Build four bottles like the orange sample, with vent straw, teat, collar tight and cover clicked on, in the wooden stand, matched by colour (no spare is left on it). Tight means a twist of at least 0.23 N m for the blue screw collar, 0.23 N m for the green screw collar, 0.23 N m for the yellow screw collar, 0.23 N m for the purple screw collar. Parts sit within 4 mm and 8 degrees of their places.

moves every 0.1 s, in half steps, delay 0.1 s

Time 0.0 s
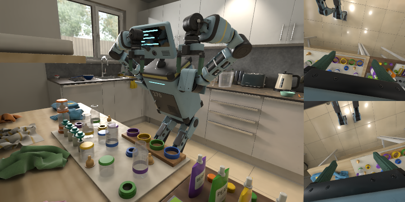C515 R475518508500600500565500424110e434486568 L544513440500600500565500424110e613478467

hold
R500496500 L500496500
R502484501e494504488 L502484501e503494492
R503470502e492500481 L502470501e504484488
R500460500499500502500e497488485 L500460500499500502500e505470491
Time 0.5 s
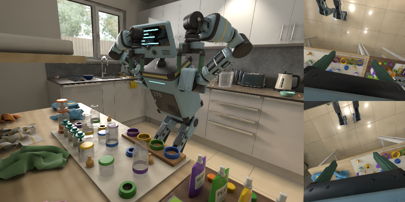C515 R476515509500600500565500424110e433486567 L544510441500600500565500424110e614478466

R500450500e501478488 L502452501e502462497
R502446501e505472491 L502446501e500458500
R502452501e505470494 L502452501e500458500
R502458501e505470497 L502458501e503458500
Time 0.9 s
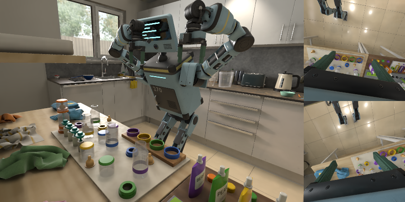C515 R476504509500600500565500424110e434481564 L544500441499600499565500424110e614470465

R500456500499500502500e506466499 L502456501e504456501
R502454501e507464501 L500454500499500502500e503454502
R502458501e507466501 L502458501e503454502
R500460500e507466501 L502460501e503454502
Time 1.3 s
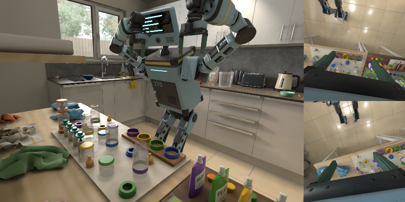C515 R476494509499600499565500424110e435474564 L545490441498600499565500424110e615460466

R500458500e510464503 L500460500e502452504
R500462500e510468503 L500462500e502452504
R500464500e512472501 L498462499e500452503
R500470497501500498500e512474504 L497468498e499452502
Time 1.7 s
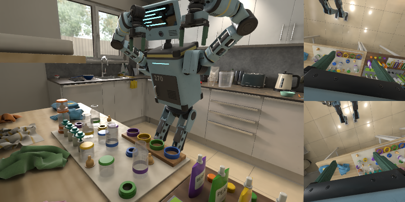C515 R476485509499600499565500424110e437467564 L545481441498600499565500424110e615449467

R497486495e509480507 L495484496501500498500e498458499
R494500495501500498500 L495500493502500497500e494480495
R494506498501500498500 Le494498495
hold
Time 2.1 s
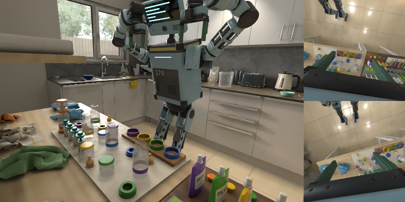C515 R475483508500600501565500424110e439462565 L544479440500600500565500424110e615441467

hold
hold
hold
B501501501
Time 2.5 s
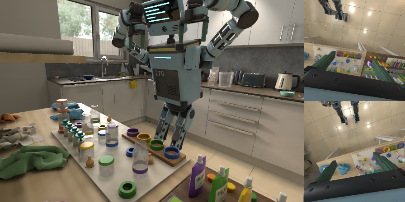C515 R475483508500600500565500424110e439463565 L544478440500600500565500424110e614442466

B502504502
R501498498 B504508503
B505511504
B507513505
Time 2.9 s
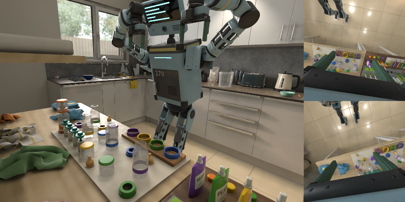C515 R476483506500600500565500424110e439463563 L545478438500600500566500424110e615442465

B508516507
B509519508
L500500500 B511522509
B512525510
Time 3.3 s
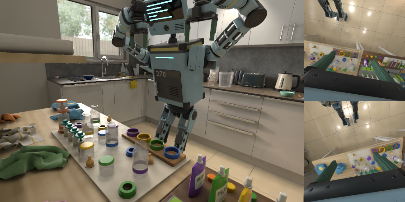C515 R480483496500600500567500426110e441463553 L550478430500600500567500426110e619442459

B513527512
B514529513
B516531513
B517533514
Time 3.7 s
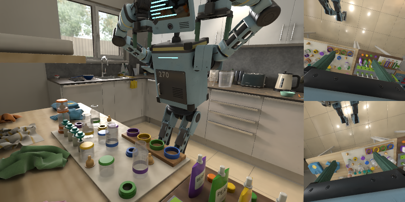C515 R486483480500600500570500428110e445463537 L559478417500600500570500428110e626442449

B517534514
B517536515
B518538516
B519538516
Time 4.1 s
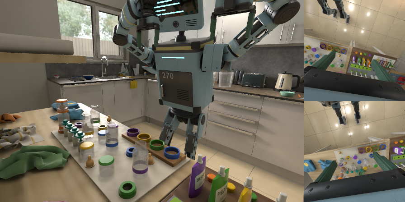C515 R495483461500600500573500431110e451463516 L570478401500600500573500432110e636442436

B519539516
B519539516
B519539517
B519538517
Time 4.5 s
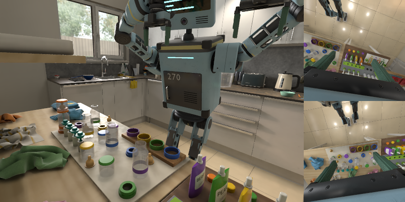C515 R505483440500600500576500435110e459463493 L584478384500600500576500435110e648442422

B519538516
B519538516
B518537515
B517536515
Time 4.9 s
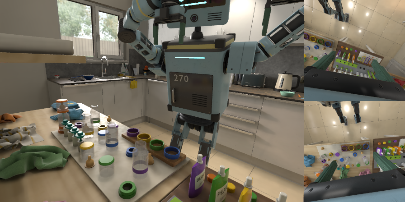C515 R517483420500600500579500439110e468463471 L598478368500600500580500439110e660442410

B517535515
B517533514
B516531513
B514529512
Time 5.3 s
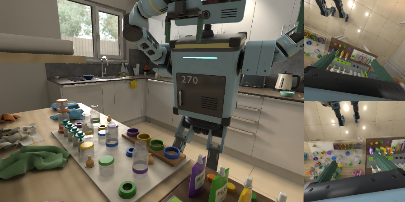C515 R528483403500600500582500443110e477463451 L611478354500600500582500443110e671442398

B513527511
B512525511
B511522510
B509519508
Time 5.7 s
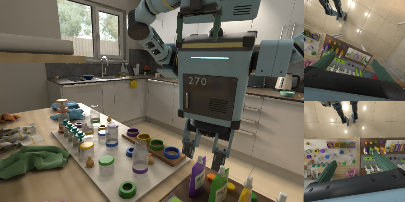C515 R537483390500600500584500445110e485463435 L622478344500600500584500446110e681442390

B508516507
B507514506
B506511504
B504508503
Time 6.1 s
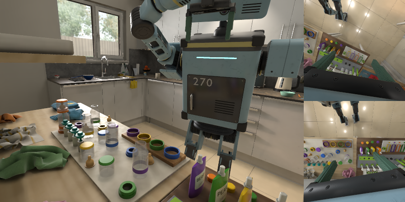C515 R543483382500600500585500447110e490463426 L628478338500600500585500447110e687442385

hold
B501501501
hold
hold
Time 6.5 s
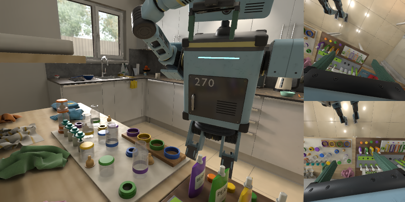C515 R544483381500600500585500448110e491463423 L630478337500600500585500448110e689442384

hold
hold
hold
hold
L500500500
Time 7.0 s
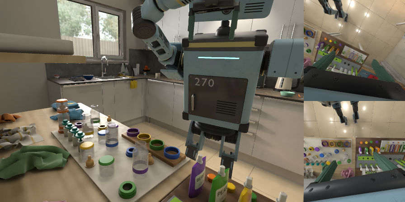C515 R544483381500600500585500448110e491463423 L630478337500600500585500448110e689442384

L504502498
L511508493498498503500
L521514486495496506500
L530520481494496508500e529524508
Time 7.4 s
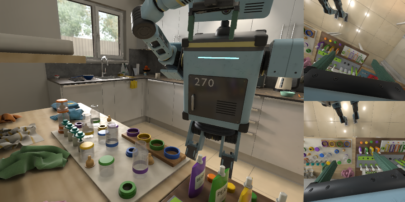C515 R544483381500600500585500448110e491463423 L631479337499600499586500448110e690443384

L536528477493498509500e535530510
L538536474491498511500e543542506
L536544470490498515500e548552504
L532556469489500517500e549562503
